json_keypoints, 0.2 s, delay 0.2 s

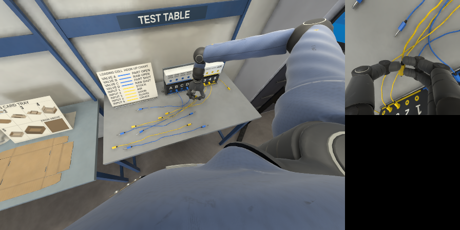R 675 -395 101, -4 -6 -100, 68 73 -8, 3, tips 0 -15 159, 15 9 161, -15 13 161. Base. Head -17 57. Camera 124 -29 841, 51 -15 -84, -29 -96 0
{"arm": {"points": [680.0, -387.1, 220.9, 667.0, -403.2, 102.2, 682.5, -386.4, 100.4], "thumb": [0.0, -14.6, 159.1], "index": [15.2, 8.8, 160.6], "middle": [-15.2, 12.8, 160.8]}, "base": [0.0, 0.0, 0.000], "head": [-0.299, 1.001]}

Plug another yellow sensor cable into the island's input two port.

{"arm": {"points": [722.8, -465.7, 213.2, 718.5, -489.6, 95.3, 723.8, -470.4, 92.9], "thumb": [0.0, 6.6, 143.8], "index": [15.2, -8.6, 148.9], "middle": [-15.2, -7.4, 148.5]}, "base": [0.0, 0.0, -0.001], "head": [-0.297, 1.000]}
